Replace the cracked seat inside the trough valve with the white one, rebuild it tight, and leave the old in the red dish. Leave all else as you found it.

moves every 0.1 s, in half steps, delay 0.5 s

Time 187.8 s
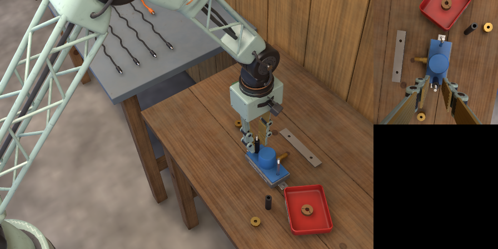C550 R521765449500600500414500449034e458587412

R504450450
R506476424
R507494404
R509504395
R509508397
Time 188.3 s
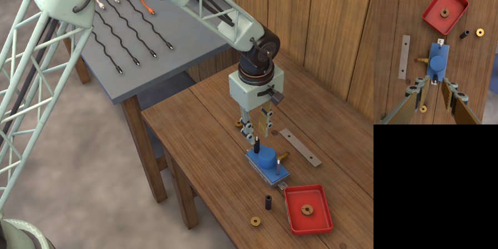C550 R521750447501600500414501449034e451579407

R507516400
R507526402
R506542418
R505554440
R502554468
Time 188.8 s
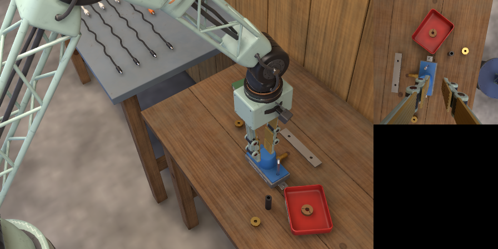C550 R523748421500600501414501449034e451574392

R501540488
R500522498
hold
hold
hold
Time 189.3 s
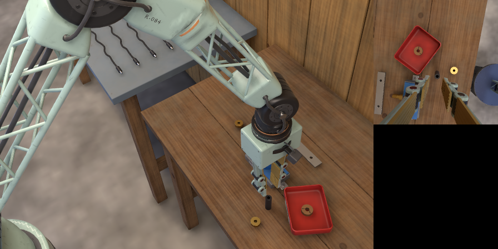C550 R524759404500600501414500449034e459578384

R500514502
R500530500
R500544500
R500546500
R500538500
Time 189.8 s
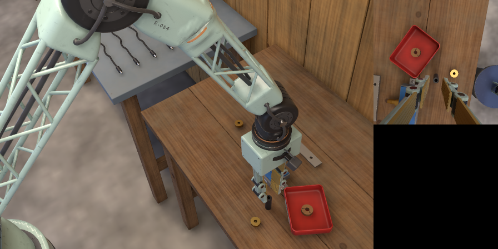C550 R525761404500600500414500449034e460579385

R498526500
R498512500
hold
hold
R500498500500500500477
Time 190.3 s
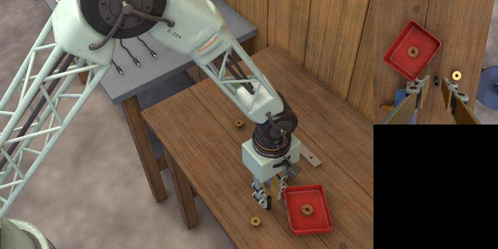C550 R525771404500600500414500449034e466585387

hold
hold
hold
hold
hold
R500498500
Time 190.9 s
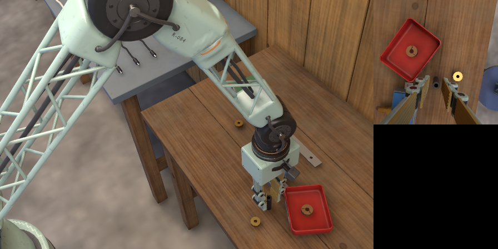C550 R524772404500600500414500449034e467586387

R500484500500500500492
R500464500
R502438502
R504422510
R511414527
R520420549
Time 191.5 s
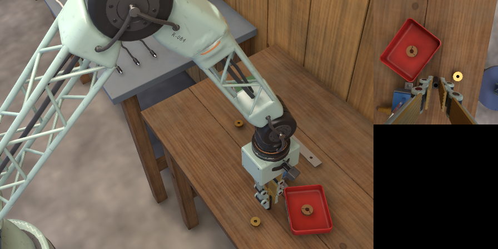C550 R524772404500600500414500449017e466585387

R529434567
R534446574
R531456571
R527468559
R518488539
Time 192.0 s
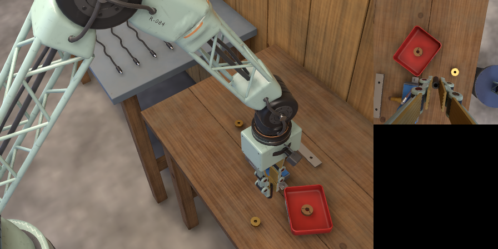C550 R526754408501600500414501449016e456576386

R511506523
R504510510
R502506504
hold
hold
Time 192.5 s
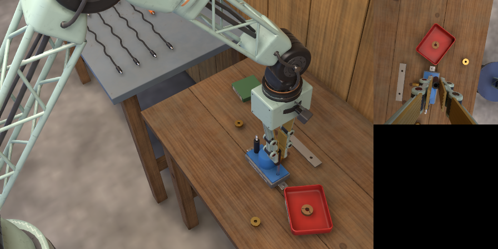C550 R533741425500600499414499449016e454576393

R498508502
R498516502
R500528502
R500536500
R500550500
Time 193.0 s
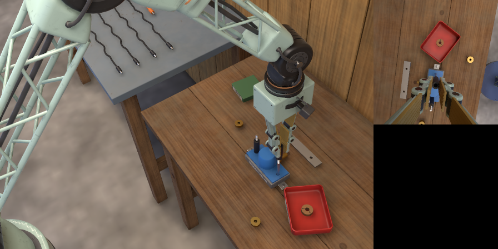C550 R534743427500600500414500449016e455577394

R500560500
R500564500
R500560500
R500546500
R500530500
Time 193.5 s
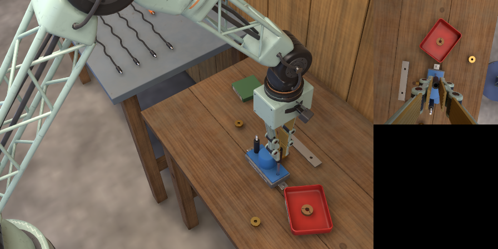C550 R534749427500600500414500449016e459581396

R498514500
hold
hold
R500500500
hold
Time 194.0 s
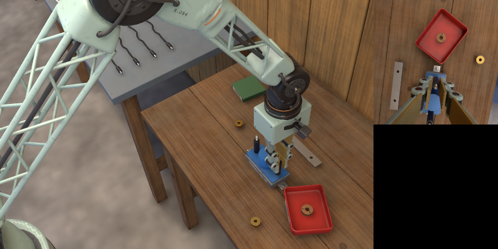C550 R534764427500600500414500449016e465588398

hold
hold
R500500500500500500527
hold
hold
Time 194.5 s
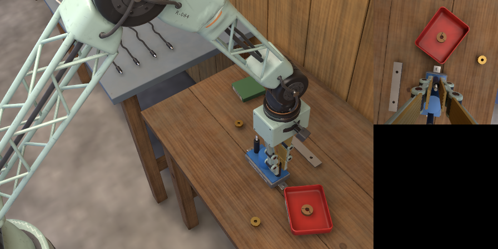C550 R534765427500600500414500449016e465588398

hold
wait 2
R500492500
R500474500
R500450502
R502426504
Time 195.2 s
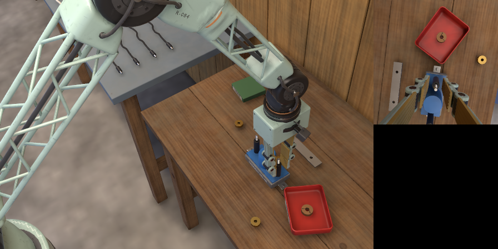C550 R534765427500600500414500449044e465588398

R509424512
R521448527
R538486548
R555520569
R562542579500498500500
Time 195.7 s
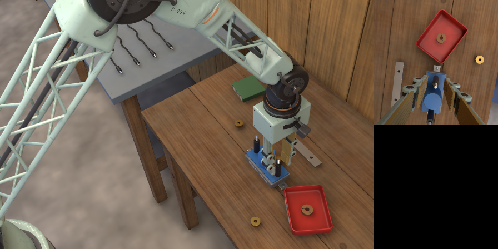C550 R534758427500600500414500449044e461583397

R564558581
R560568575
R549578562
R534580546
R519568525
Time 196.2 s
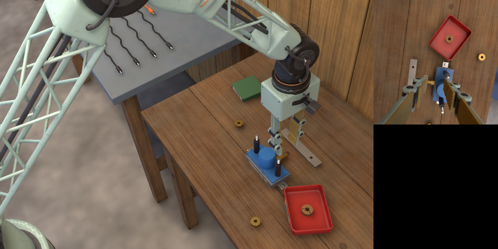C550 R543751438500600499414499448044e464590403

R508548508
R502524500
hold
hold
hold
